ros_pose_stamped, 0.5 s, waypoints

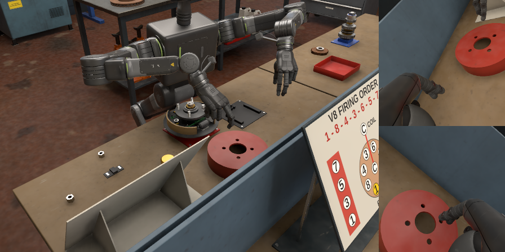R 494 -156 978, 1 7 -100, 96 27 3, 84, tips 15 -3 124, 23 95 127, 6 97 125, -10 40 66, -21 39 60. L 476 149 1001, -1 -7 -100, -83 55 -3, 84, tips 15 2 125, 24 -97 127, 6 -96 126, -10 -41 66, -21 -39 60. Base. Camera 1249 -764 1639, -69 44 -58, 55 83 -3
right_pose: {position: {x: 0.4935, y: -0.1564, z: 0.9777}, orientation: {x: -0.604, y: -0.796, z: -0.030, w: 0.018}}
right_gripper: {position: 0.0839}
right_thumb: {thumb_x: 0.0147, thumb_y: -0.0030, thumb_z: 0.1243}
right_index: {index_x: 0.0234, index_y: 0.0951, index_z: 0.1274}
right_middle: {middle_x: 0.0062, middle_y: 0.0968, middle_z: 0.1252}
right_ring: {ring_x: -0.0098, ring_y: 0.0402, ring_z: 0.0664}
right_little: {little_x: -0.0213, little_y: 0.0390, little_z: 0.0598}
left_pose: {position: {x: 0.4758, y: 0.1493, z: 1.0008}, orientation: {x: 0.473, y: -0.880, z: 0.028, w: 0.021}}
left_gripper: {position: 0.0835}
left_thumb: {thumb_x: 0.0151, thumb_y: 0.0023, thumb_z: 0.1250}
left_index: {index_x: 0.0235, index_y: -0.0965, index_z: 0.1270}
left_middle: {middle_x: 0.0058, middle_y: -0.0960, middle_z: 0.1255}
left_ring: {ring_x: -0.0098, ring_y: -0.0407, ring_z: 0.0661}
left_little: {little_x: -0.0209, little_y: -0.0393, little_z: 0.0596}
base: {forward: 0.0000, left: 0.0000, turn_left: 0.000}

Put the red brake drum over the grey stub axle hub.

right_pose: {position: {x: 0.5151, y: -0.1707, z: 0.9616}, orientation: {x: -0.438, y: -0.897, z: -0.056, w: 0.024}}
right_gripper: {position: 0.0658}
right_thumb: {thumb_x: 0.0154, thumb_y: 0.0122, thumb_z: 0.1258}
right_index: {index_x: 0.0235, index_y: 0.0960, index_z: 0.1272}
right_middle: {middle_x: 0.0062, middle_y: 0.0891, middle_z: 0.1252}
right_ring: {ring_x: -0.0099, ring_y: 0.0403, ring_z: 0.0634}
right_little: {little_x: -0.0209, little_y: 0.0391, little_z: 0.0568}
left_pose: {position: {x: 0.5066, y: 0.0882, z: 0.9776}, orientation: {x: 0.323, y: -0.945, z: 0.054, w: 0.022}}
left_gripper: {position: 0.0796}
left_thumb: {thumb_x: 0.0150, thumb_y: -0.0052, thumb_z: 0.1263}
left_index: {index_x: 0.0233, index_y: -0.0996, index_z: 0.1269}
left_middle: {middle_x: 0.0058, middle_y: -0.0916, middle_z: 0.1255}
left_ring: {ring_x: -0.0098, ring_y: -0.0403, ring_z: 0.0646}
left_little: {little_x: -0.0208, little_y: -0.0393, little_z: 0.0588}
